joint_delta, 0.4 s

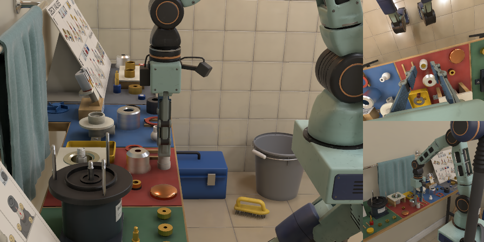R joints -2 12 1 121 0 47 3, 417 21 60, -1 0 -100, -1 100 0, 45. Torso joints 218. Base. Camera 466 1103 521, -7 -93 -36, -100 7 3

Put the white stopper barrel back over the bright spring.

R500515500509500475500500
